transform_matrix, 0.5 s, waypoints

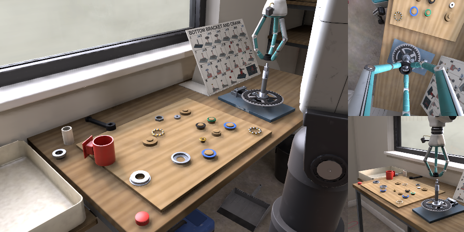R 157 -691 216, 0 0 -100, 78 -63 0, 32, tips 0 -23 199, 19 11 199, -20 12 199. Base. Camera 76 456 532, 33 -82 -46, -93 -37 0
matrix: 0.627 0.779 -0.001 0.157 0.779 -0.627 0.000 -0.691 0.000 0.000 -1.000 0.216; gripper: 0.032; thumb: 0.000 -0.023 0.199; index: 0.019 0.011 0.199; middle: -0.020 0.012 0.199
base: 0.000 0.000 0.000

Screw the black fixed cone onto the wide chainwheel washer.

matrix: 0.627 0.779 -0.002 0.159 0.779 -0.627 0.000 -0.697 -0.001 -0.002 -1.000 0.203; gripper: 0.018; thumb: 0.000 -0.007 0.194; index: 0.000 -0.003 0.192; middle: -0.002 -0.002 0.192
